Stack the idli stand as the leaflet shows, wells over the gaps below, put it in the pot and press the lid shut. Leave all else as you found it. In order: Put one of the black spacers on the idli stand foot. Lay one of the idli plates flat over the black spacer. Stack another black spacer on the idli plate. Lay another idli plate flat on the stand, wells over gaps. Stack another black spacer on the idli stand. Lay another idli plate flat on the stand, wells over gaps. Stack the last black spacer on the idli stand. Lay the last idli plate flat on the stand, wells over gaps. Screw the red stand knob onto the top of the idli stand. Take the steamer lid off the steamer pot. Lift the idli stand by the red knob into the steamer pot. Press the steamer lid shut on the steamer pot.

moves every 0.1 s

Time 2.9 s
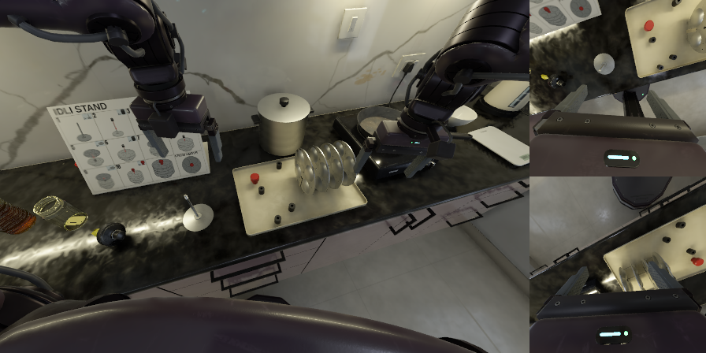C551 R573589325500600500401500511110e610504260 L463574323500600500599500490110e405496273 E506552

R500499499 L500499499
B498501505
B491505517
B482510534
B474514549
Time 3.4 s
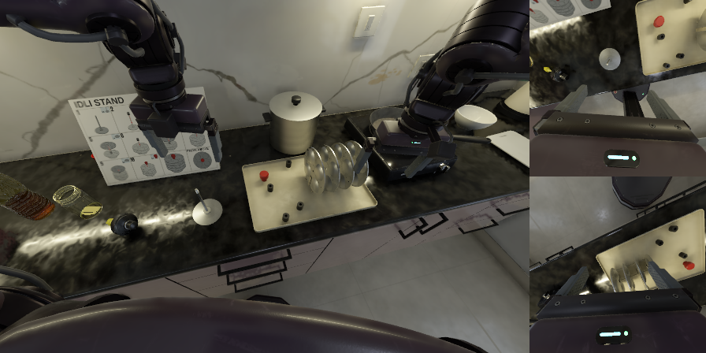C552 R572589324499600499401499511110e610504258 L462574322499600499599501490110e405496275 E506552

B468517559
B465518565
L499500498 B464518566
B467517563
B471515555
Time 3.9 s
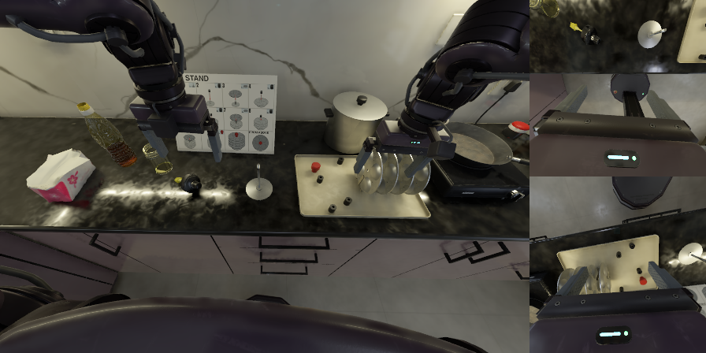C551 R573589325500600500401500511110e611504261 L463574323500600500599500490110e406496274 E506552

B478512543
R502501500 B486508527
B495503511
hold
hold
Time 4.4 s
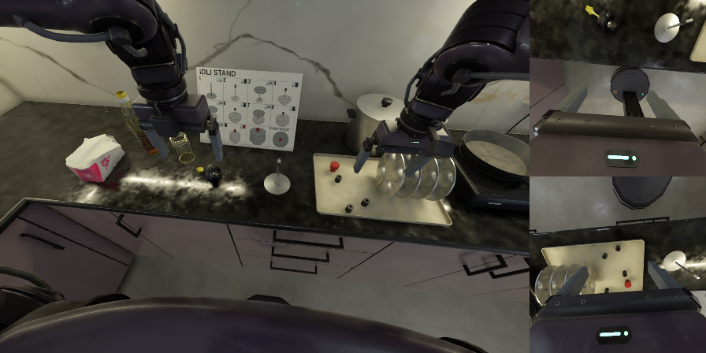C551 R573589325500600499401500511110e609504261 L463574324500600500599500490110e406496274 E506552

hold
hold
hold
hold
hold
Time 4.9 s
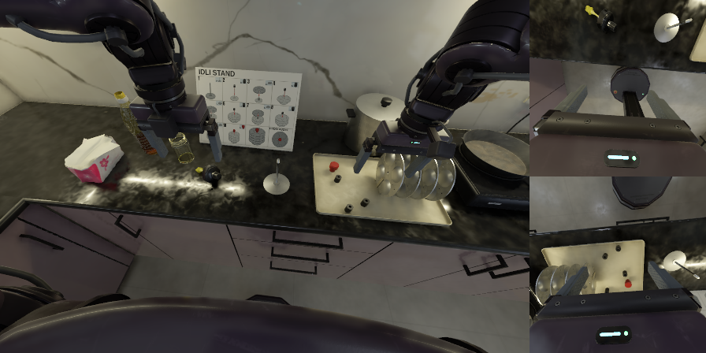C551 R573589325500600500401500511110e610504261 L463574323500600500599500490110e405496274 E506552

hold
hold
R500510498502499500500 L503503504505506496500
R500522496505497499460 L505507510510513493481
R500533495508494499460 L507509514515519490500
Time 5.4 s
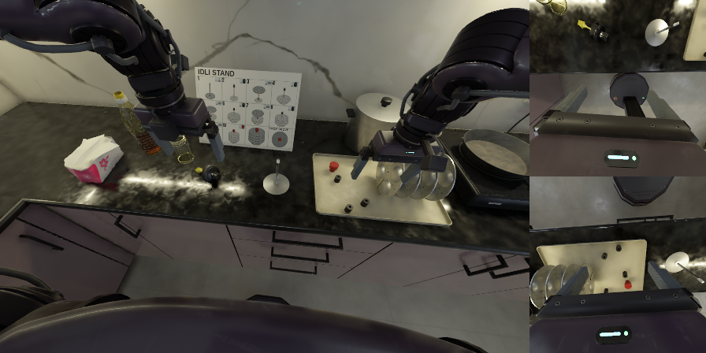C551 R573596324501600504400500507110e611506260 L464576326508599509597495476110e401499272 E506552

R501541496512492499460 L509510516518524487480
R501545497516491499500 L510510517520526485500
R501545497518490500500 L510509516520526485500
R501542497519490501460 L511508515520526485500
R501538497519492502460 L511508514520526485500
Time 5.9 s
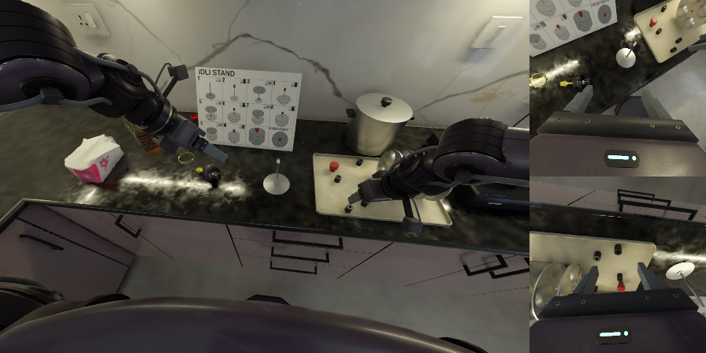C551 R574620323497594534401501490070e623520254 L470581336545584531570489430090e383519266 E506552

R502529497516494502466 L511508514519525486500
R502519497511496502500 L510507513518523488500
R502509498 L507506510515518490500
L504505507510513493500
L502503503505507496500
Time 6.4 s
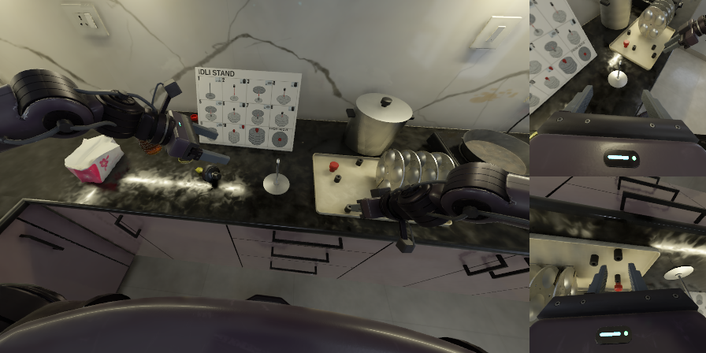C551 R574627322493588546401500485038e630532246 L474585342570565531541500409090e376536263 E506552

L501500500502502499500
hold
hold
hold
hold
R499500499
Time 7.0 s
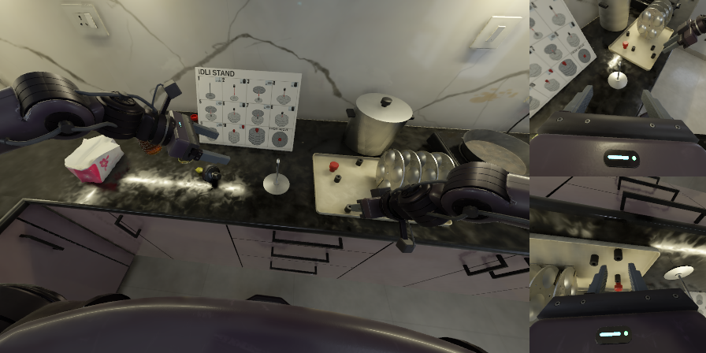C551 R574627322493588546401500485038e630532246 L475585342570564531541500409090e376536263 E506552

L499499498
R500499498
L500499498
hold
hold
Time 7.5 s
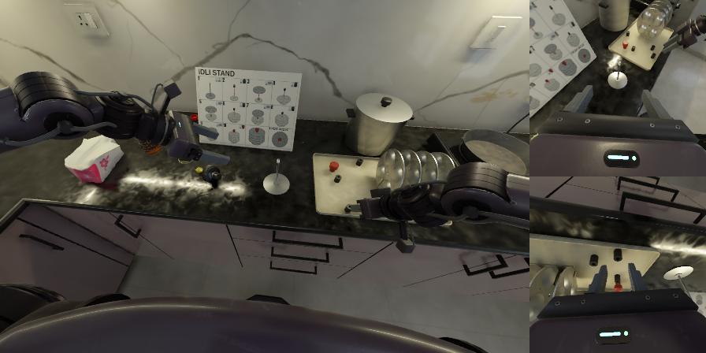C551 R574627322493588546401500485038e630532246 L474585342570564531541500409090e376536262 E506552

R499509504501500500500
R498520510
R498526513
R498527514
R498523511e487496530
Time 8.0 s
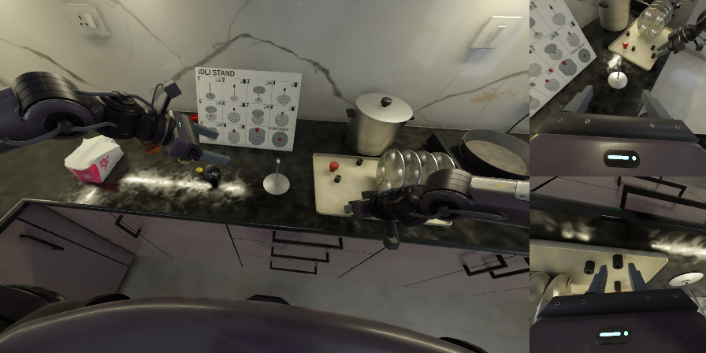C551 R574638328493588547401500485038e626531257 L474585342570564531541500409090e376536262 E506552

R498517508e486492526
R499508504e491496516
Re497499505
hold
R500499498500500500462
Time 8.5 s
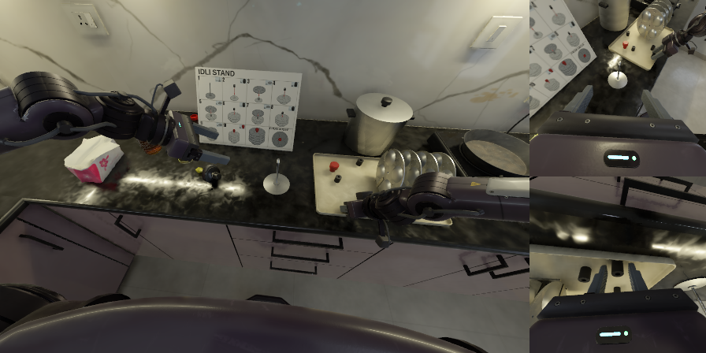C551 R573643330493588547401500485038e623529264 L474585342570564531541500409090e376537262 E506552

R500500499
hold
hold
hold
hold
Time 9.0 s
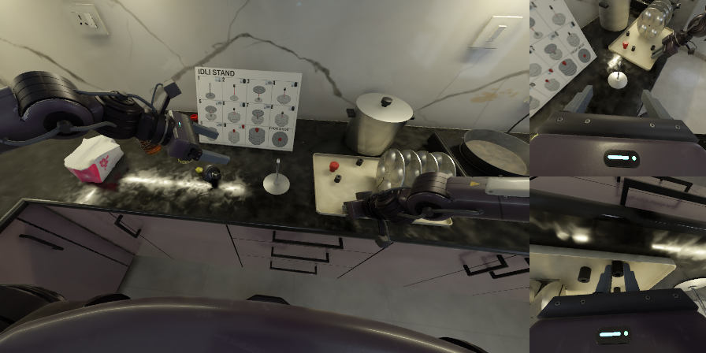C551 R573643330493588547401500485020e623529264 L474585342570564531541500409090e376536262 E506552

hold
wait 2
R501487499
R501474498500499502500
R499466492501497509500
R498464486502496517500
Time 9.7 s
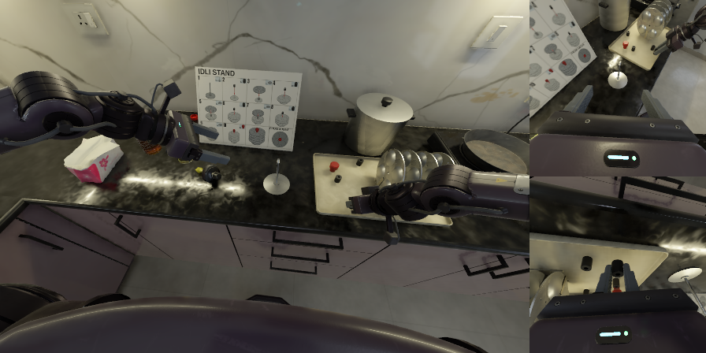C552 R573634329487587547402495483020e627528253 L475585342570564531541500409090e376537262 E506552

R496470486503495519500
R495481489503495515500
R493487493503496513500
R491488495503496512500
R490488493503496512500
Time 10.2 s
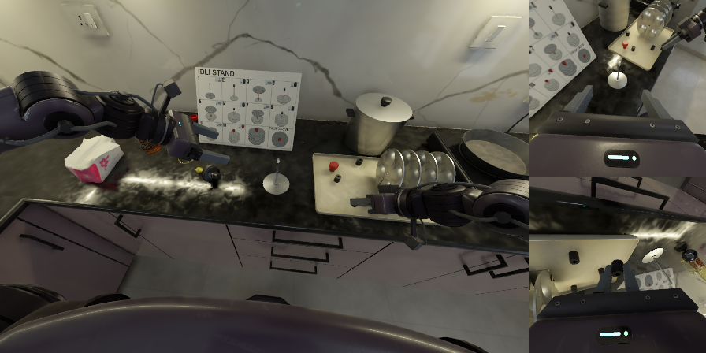C551 R569622325459577549409468473020e633559225 L474585342570564531541500409090e376536262 E506552

R489485491504494514500
R477477493508490520500
R466471498511486523500
R461473507511486516500
R461479514511488507500
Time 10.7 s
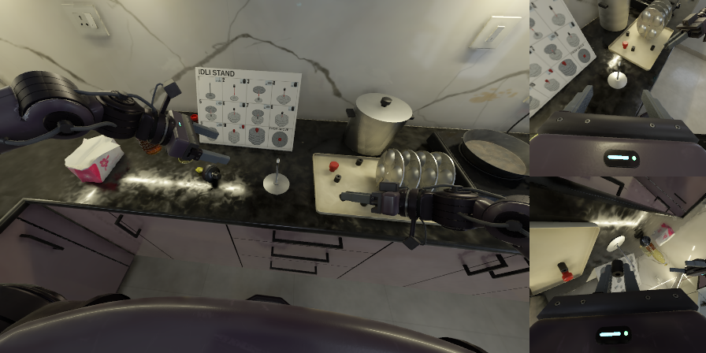C551 R555611324428551547431447451020e629575220 L474585342570564531541500409090e376536263 E506552

R467486515508491501500
R475490513505494497500
R479492512504495495500
R479493513504495494500
R476494517504494491500
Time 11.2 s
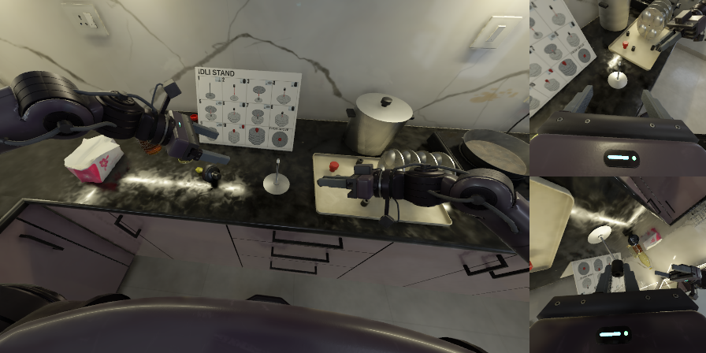C551 R542605331424549542436455437020e628580236 L474585342570564531541500409090e376536262 E506552

R472494521504493488500
R470494525503492484500
R469493528502492480500
R468493530502492477500
R468494531501492475500
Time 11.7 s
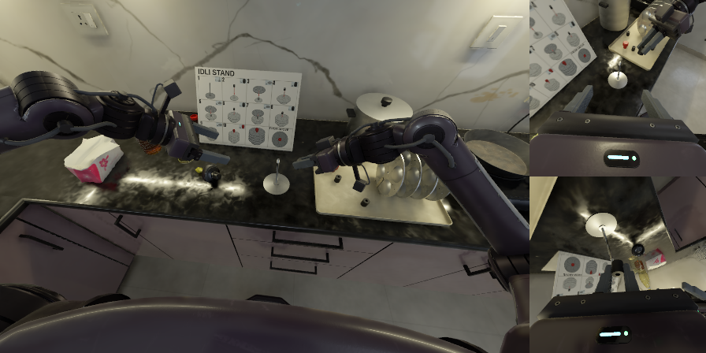C551 R524603346437570534437480425020e612584272 L474585342570564531541500409090e376536262 E506552

R470496528500493475500e454458567
R475500523499494478500e460451551
R483505517499496484500e471459532
R492512508500499492500e486478514
R499513501501500498500e499493502
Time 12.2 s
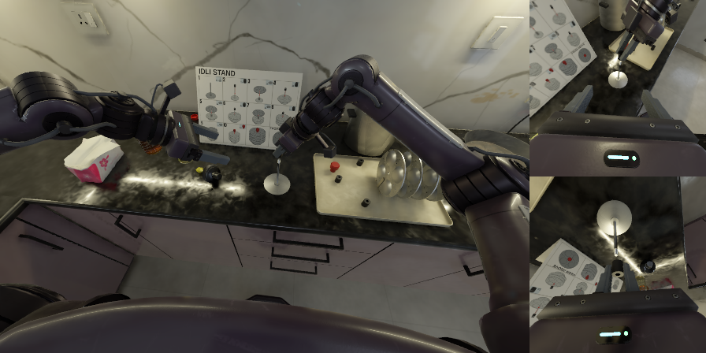C552 R513606357462588528441500419020e595564295 L475585342570564531541500409090e377537261 E506552

R502508499e502499499
hold
hold
hold
hold
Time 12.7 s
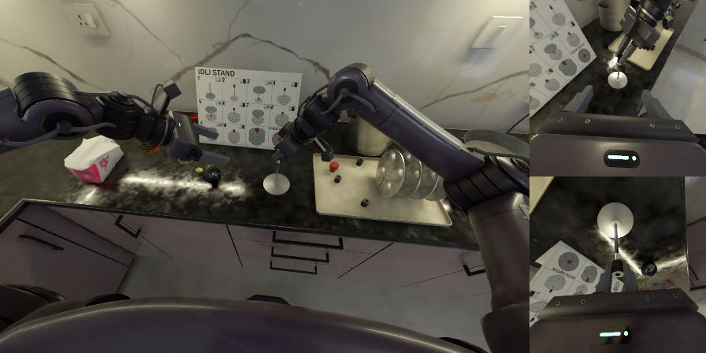C551 R512608358462588528441500419020e595564295 L475585342570564531541500409090e376537262 E506552

hold
R502498498
hold
hold
R501499499
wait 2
R501500498
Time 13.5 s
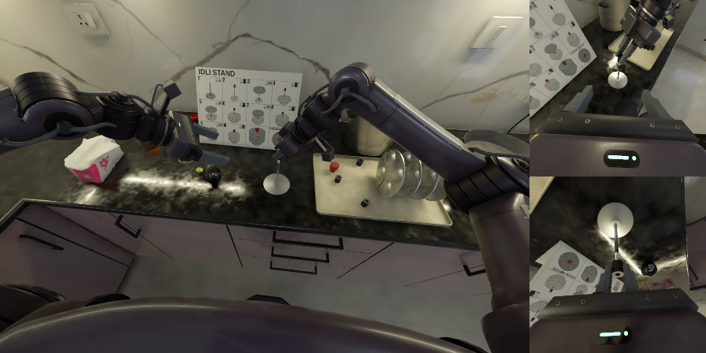C551 R512608358462588528441500419020e595564295 L475585342570564531541500409090e376537262 E506552

R501502498e500496501
R501503499e500495501
R501504499e499498501
R501505499
R501505498
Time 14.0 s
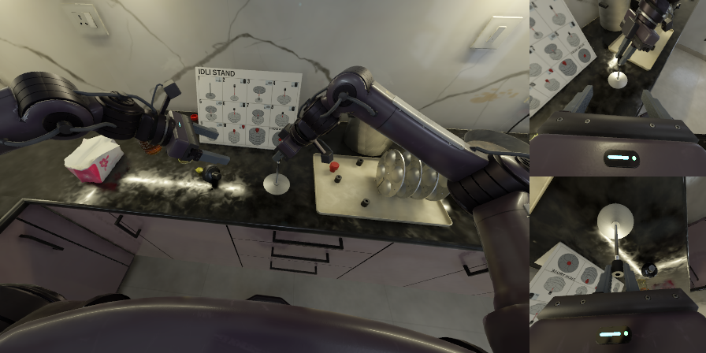C551 R512610358462588528441500419020e596563295 L475585342570564531541500409090e376537262 E506552

R501506498
Re499499501
hold
R501499499
hold
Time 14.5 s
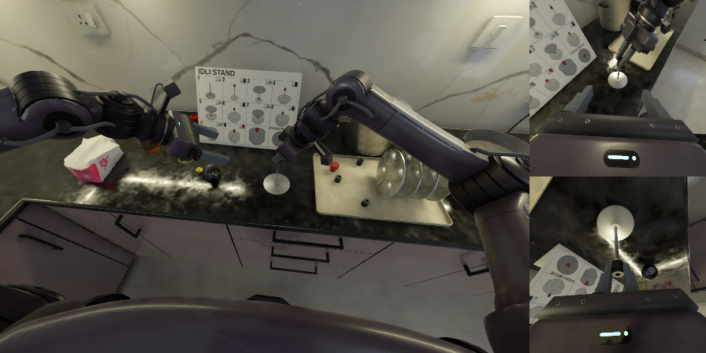C551 R512611357462588528441500419020e597563294 L475585342570564531541500409090e376537262 E506552

hold
hold
R501509499
R501519499
R501526498
R501528499500500500500
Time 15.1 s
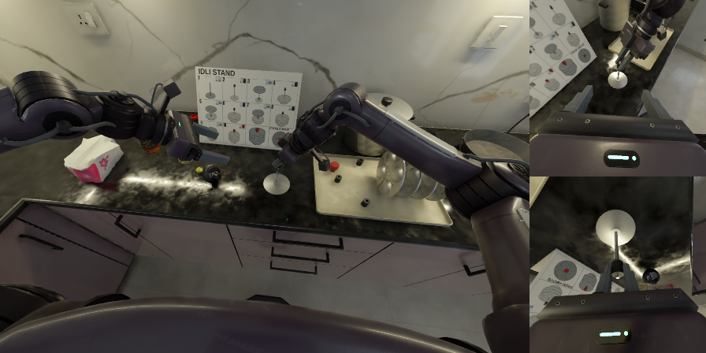C551 R512619357462588528441500419020e597566293 L475585342570564531541500409090e376537262 E506552

R501530499
R501530498
R501530498
R501529499
R501524499e498507498
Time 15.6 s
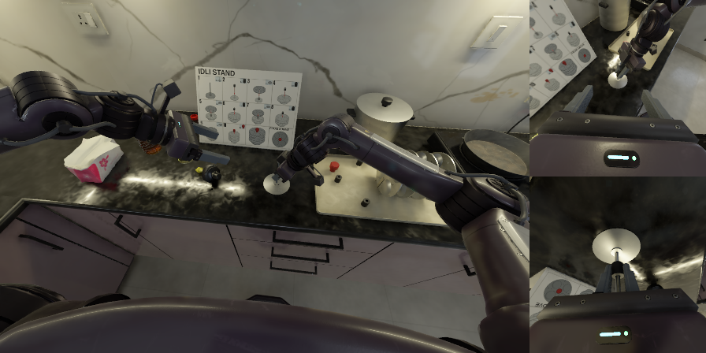C551 R513636357462588528441500419020e596574291 L475585342570564531541500409090e376537262 E506552

R501516499500500500515
R502516497
hold
hold
hold
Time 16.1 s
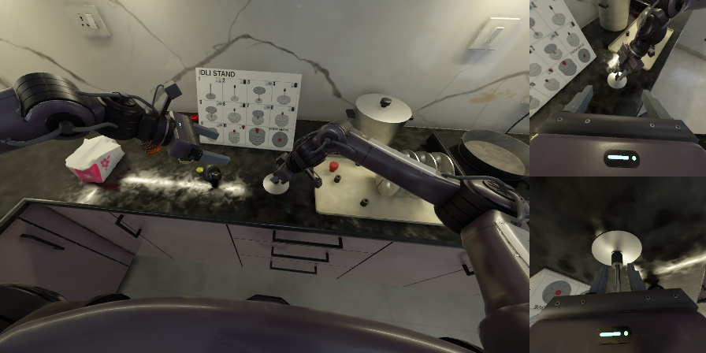C551 R512637359460587530441501419035e597575292 L475585343570564531541500409090e376536263 E506552

R503516496
hold
R503516496
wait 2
R509505492
R516493487497501497500
R523474487496507496500
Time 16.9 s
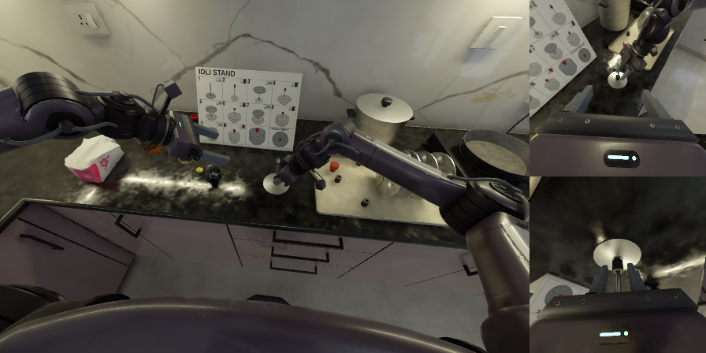C552 R515636356462588528440500420035e599574289 L475585342570564531541500409090e376536262 E506552

R532463486493513493496e509472503
R540464487491516491500e509458505
R547467491490518491490e508450504
R551471494490520492500e509453499
R553474495491519493500e508456495 Le501496502
